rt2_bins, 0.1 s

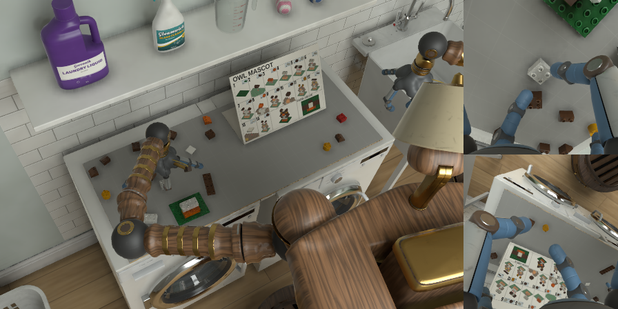R 531 -318 384, 0 0 -100, 0 100 0, 44, tips 0 -32 179, 146 0 158, 0 32 179, -146 0 158. L 615 517 65, 0 0 -100, -100 -9 0, 44, tips 0 32 179, 146 0 158, 0 -32 179, -146 0 157. Base. Camera -360 587 1674, 53 -18 -83, -25 -97 5

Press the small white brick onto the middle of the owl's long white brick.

0 128 128 128 128 128 128 198 128 128 128 128 128 128 128 128 128 128 128 128 128 128 128 128 128 128 197 128 128 128 128 128 128 128 128 128 128 128 128 128 128 128
